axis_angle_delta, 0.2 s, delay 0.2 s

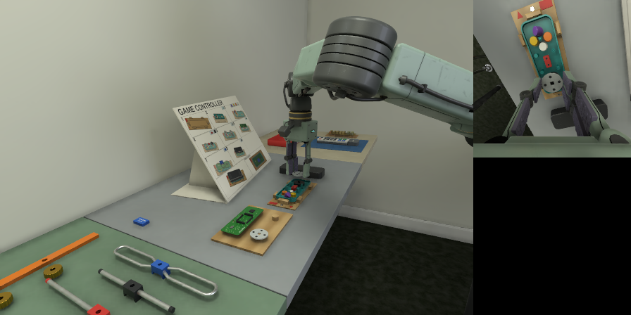R 587 -238 66, 0 1 -100, 76 -65 0, 37. Base. Camera 657 561 342, 14 -95 -28, -99 -13 -4

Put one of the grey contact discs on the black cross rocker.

position: -0.2 -0.8 -0.8; rotation: -0.21 0.20 0.96 1.3; gripper: 3.1
base: 0.0 0.0 0.0
